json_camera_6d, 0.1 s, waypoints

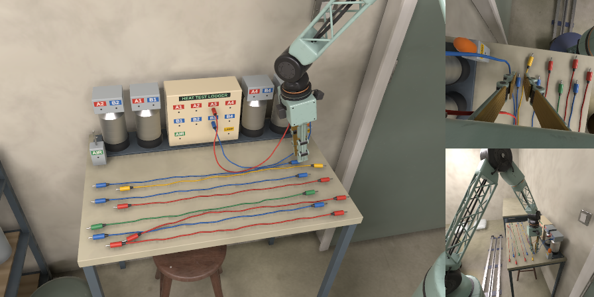R 260 13 1256, 19 74 64, 20 61 -76, 23. Base. Camera 847, 4 -77 -63
{"arm": {"position": [0.260, 0.013, 1.256], "rotation": [0.962, -0.270, 0.031, 0.197, 0.614, -0.764], "gripper": 0.023}, "base": [0.000, 0.000, 0.000]}

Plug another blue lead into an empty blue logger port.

{"arm": {"position": [0.245, 0.024, 1.265], "rotation": [0.948, -0.308, 0.082, 0.239, 0.516, -0.822], "gripper": 0.020}, "base": [0.001, 0.000, 0.000]}
